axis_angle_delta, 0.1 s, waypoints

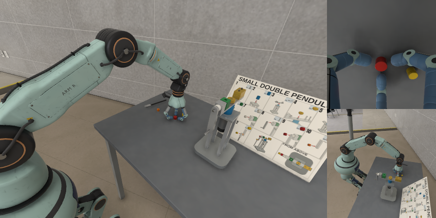R 601 -45 7, 0 0 -100, 91 -42 0, 35, tips 0 -26 133, 22 13 133, -22 13 133. Base. Camera 38 -462 529, 61 56 -56, 69 -72 4

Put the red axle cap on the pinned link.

position: 0.0 0.0 -0.6; rotation: -0.18 -0.98 0.06 0.5; gripper: 3.5; thumb: 0.0 0.0 0.0; index: 0.0 0.0 0.0; middle: 0.0 0.0 0.0
base: 0.0 0.0 0.0
